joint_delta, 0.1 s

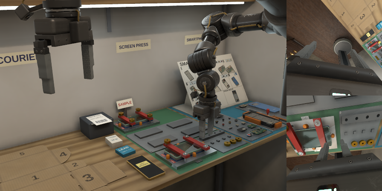R joints 85 31 -120 123 -64 -20 22, 381 -223 921, 0 0 -100, -41 -91 0, 38. L joints 137 38 -133 99 -75 33 141, 516 366 1258, 0 0 -100, 0 -100 0, 110. Torso joints 864. Base. Camera 133 802 1391, 43 -85 -29, -90 -44 -3

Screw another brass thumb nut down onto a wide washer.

R504514473531516476258500 B500500500
